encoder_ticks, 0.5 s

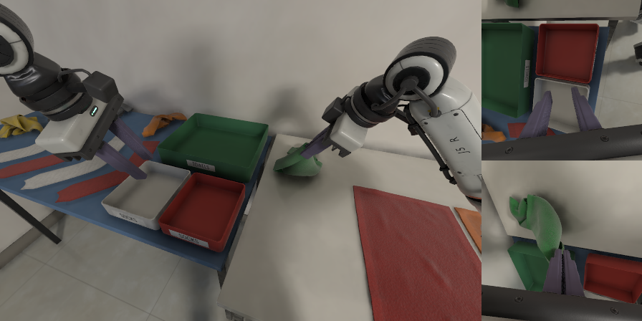R joints 61 36 -35 110 -118 103 -12, 537 -167 1001, 45 24 -86, -82 49 -29, 3. L joints 123 58 -105 115 102 -76 -38, 465 212 1022, 30 -18 -94, -95 4 -31, 38. Torso joints 316. Base. Head 0 40. Camera 155 0 1294, 77 0 -64, 0 -100 0
2747,2457,1645,3305,701,3225,1914,3,3445,2710,851,3358,3213,1184,1617,38,316,0,0,2048,2049,2504

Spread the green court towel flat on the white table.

2957,2464,1497,3278,757,3275,1942,0,3446,2710,851,3358,3214,1184,1616,38,315,0,0,2048,2049,2504
